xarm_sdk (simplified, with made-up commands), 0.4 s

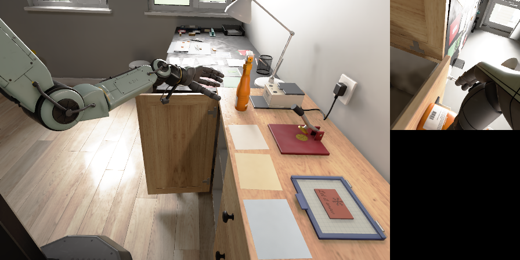R 580 511 868, 92 -9 -37, 10 100 0, 115, tips 19 -13 148, 27 125 149, 5 126 150, -16 126 145. Camera 476 -319 1251, 2 82 -57, 100 0 3
arm.set_servo_cartesian([579.9, 511.2, 868.3, 179.9, 68.2, 174.3])
arm.set_gripper_position(850)
arm.move_thumb(19.4, -12.9, 147.5)
arm.move_index(27.3, 125.2, 149.1)
arm.move_middle(5.1, 125.8, 149.9)
arm.move_ring(-16.2, 126.2, 145.4)

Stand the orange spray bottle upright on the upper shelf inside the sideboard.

arm.set_servo_cartesian([634.6, 503.6, 858.7, 180.0, 67.6, 174.4])
arm.set_gripper_position(810)
arm.move_thumb(19.4, -8.1, 148.6)
arm.move_index(27.3, 120.2, 150.1)
arm.move_middle(5.1, 120.5, 149.8)
arm.move_ring(-16.2, 120.9, 145.4)
